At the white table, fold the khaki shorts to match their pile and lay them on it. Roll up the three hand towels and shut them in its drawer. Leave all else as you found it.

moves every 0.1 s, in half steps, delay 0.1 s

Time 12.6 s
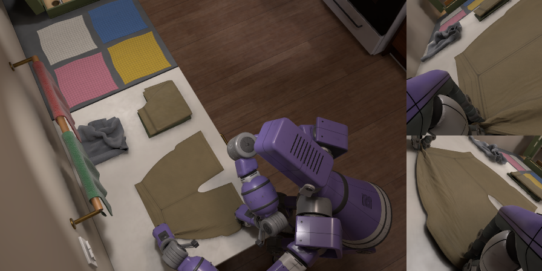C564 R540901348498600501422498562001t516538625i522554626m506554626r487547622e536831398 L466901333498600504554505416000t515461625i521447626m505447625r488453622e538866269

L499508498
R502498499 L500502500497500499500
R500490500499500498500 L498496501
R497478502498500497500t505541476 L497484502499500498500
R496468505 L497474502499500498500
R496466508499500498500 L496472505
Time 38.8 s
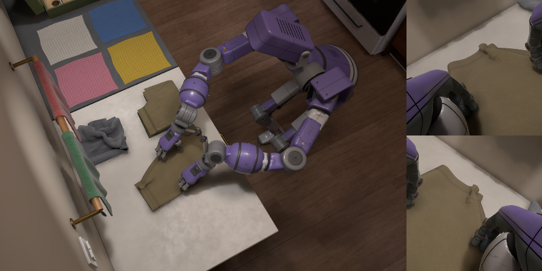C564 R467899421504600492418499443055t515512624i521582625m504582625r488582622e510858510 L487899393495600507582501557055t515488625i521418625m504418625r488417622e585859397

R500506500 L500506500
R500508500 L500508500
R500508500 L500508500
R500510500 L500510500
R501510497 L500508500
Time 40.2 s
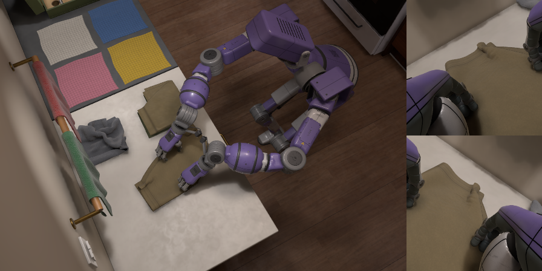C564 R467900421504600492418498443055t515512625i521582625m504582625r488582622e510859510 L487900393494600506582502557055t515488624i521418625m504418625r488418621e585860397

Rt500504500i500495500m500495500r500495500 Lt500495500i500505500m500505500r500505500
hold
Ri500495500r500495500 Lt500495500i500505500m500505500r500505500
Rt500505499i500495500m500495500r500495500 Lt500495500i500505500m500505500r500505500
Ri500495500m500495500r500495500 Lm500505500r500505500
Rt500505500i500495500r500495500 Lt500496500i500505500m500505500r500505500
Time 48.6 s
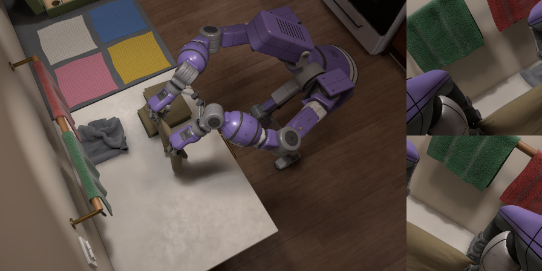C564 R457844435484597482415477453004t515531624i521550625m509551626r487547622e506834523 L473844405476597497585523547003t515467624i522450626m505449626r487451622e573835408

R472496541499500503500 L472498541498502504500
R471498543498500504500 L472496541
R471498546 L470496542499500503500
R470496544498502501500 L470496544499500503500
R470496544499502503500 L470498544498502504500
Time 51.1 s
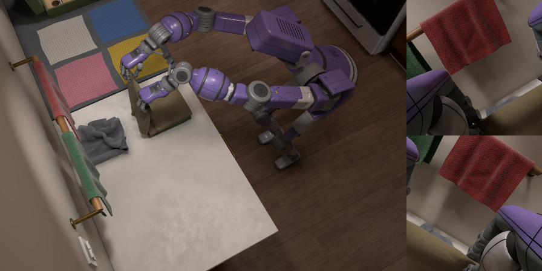C564 R427844480474594477417467456004t515532624i521550625m509551626r487547622e500841554 L443844450466594492583534544003t515467624i522449626m504449626r487451622e551829449

hold
hold
hold
hold
hold
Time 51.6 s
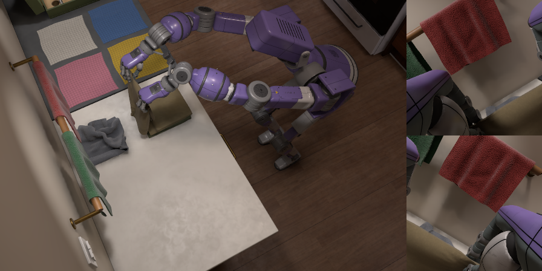C564 R427844480474594477416467456004t515532624i521550625m509551626r487547622e500841554 L443844450466594492583534544003t515467624i522449626m504449626r487451622e551829449

hold
hold
hold
hold
hold
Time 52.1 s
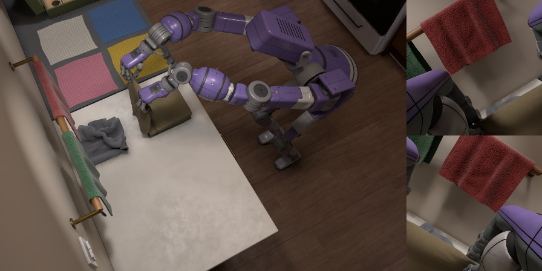C564 R427844480474594477417467456004t515532624i521550625m509551626r487547622e500841554 L443844449466594492583534544003t515467624i522449626m504449626r487451622e551829449

hold
hold
hold
hold
hold
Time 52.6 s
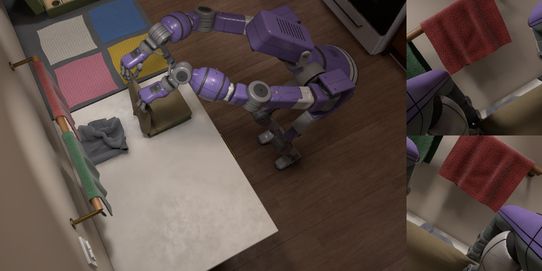C564 R427844480474594477417467456004t515532624i521550625m509551626r487547622e500841554 L443844449466594492583534544003t515467624i522449626m504449626r487451622e551829449

hold
hold
hold
R500506500 L500506500
R500512500498500501500 L500512500
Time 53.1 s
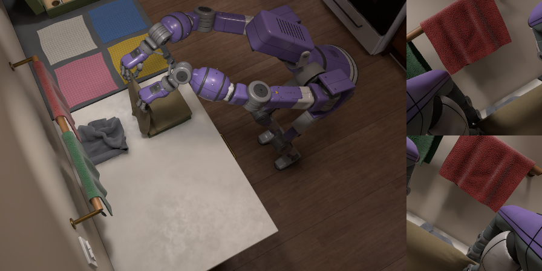C564 R427845480474594477417467456004t515532624i521550625m509551626r487547622e500842555 L443845450466594492583534544003t515467624i522449626m504449626r487451622e551829449

R500520500 L500520500
R501524502 L501524502
R501528502498500501500 L503530501498502501500
R504530502 L503532501
R504530502498500501500e503512522 L504530502499500503500
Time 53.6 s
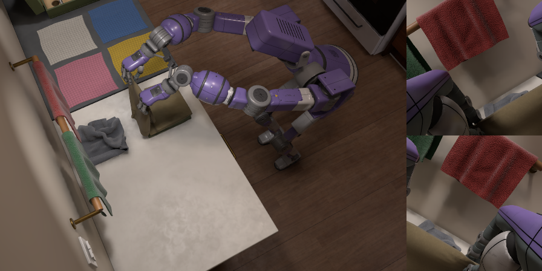C564 R427851480474594476417466457004t515532624i521550625m509551626r487547622e500846558 L443851450465593492583535543003t515467624i522449626m504449626r487451622e551833444

R504528502498500504500 L504528502
R508526504 L508528504499500503500
R512528507498500504500 L511528505498500504500
R516528509498500504500 L516528509498500504500
R518526509498500504500 L518526509498500504500e512504471
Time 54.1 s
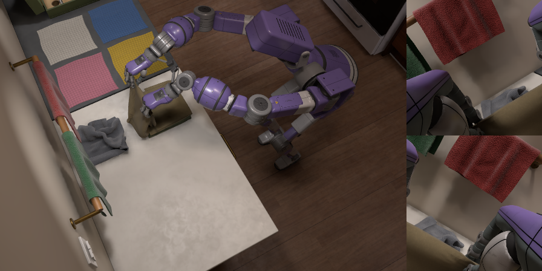C564 R429859481470592475418462458003t515532624i521550625m509551626r487547622e501850564 L445859451462592490582538543003t515467624i522449626m504449626r487451622e552837437

R521522510496498505500 L521522510498500504500
R522518512496498505500 L522518512498500504500
R523516513498500504500 L523514513498500504500
R526514514498500504500 L526512514498500504500
R526510514498500504500 L528510513498502504500
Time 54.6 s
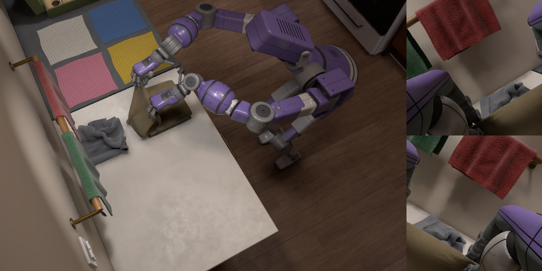C564 R435864484467590472420458458003t515532624i521550625m509551626r487547622e503855573 L450864454459590488580542542003t515467624i522449626m504449626r487451622e555838430

R527508515496500505500 L528510513496500505500
R529510514497500507500 L529510514496500505500
R527510515 L527508515498500504500
R527510515498500504500 L527510515498500504500e508498487
R526510514496500505500 L529510514498500504500
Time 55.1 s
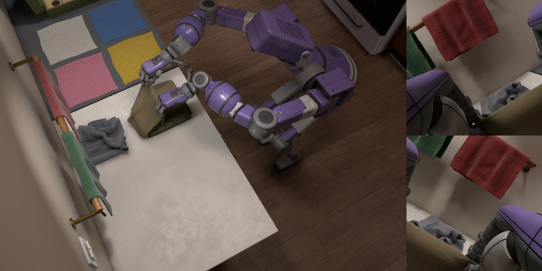C564 R443867488462588470422452460003t515532624i521550626m509551626r487547622e506857581 L458867458454588486578547541002t515467624i522449626m504449626r487451622e558839425

R528514513496500505500 L529512514496500505500
R526514514499500506500 L526514514496500505500
R526514514499500506500 L523514513497500507500
R526514514496500505500 L525514512499500506500
R524516515496500505500 L526518514498500504500
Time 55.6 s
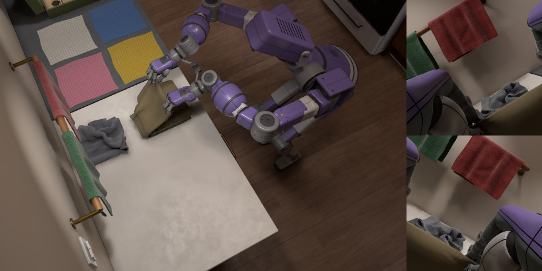C564 R449870491458585468424448461003t515532624i521550626m509551626r487547622e510860588 L465870461450585484576552539002t515467624i522449626m504449626r487451622e559841422

R523518513497498507500 L524518515496500505500e502502496
R522518512497498507500 L522518512496500505500
R522520512496500505500 L522518512497500507500
R522520512496500505500 L522522512497500507500
R521522510497500507500e514498522 L521522510496500505500
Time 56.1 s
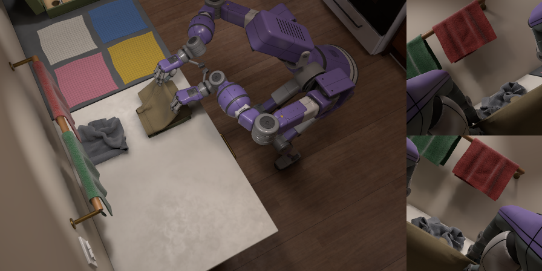C564 R455875495454581465427442463003t515532624i521550626m509551626r487547622e515862594 L471875464445582481573557538002t515467624i522449626m504449626r487451622e559843421

R521524510497500507500e514500517 L519522511496500505500
R518524509498500504500 L518524509496500505500
R517526510498500504500 L517526510498500504500
R516528509497500507500 L516528509499500506500
R514528507497500507500 L514528507497500507500
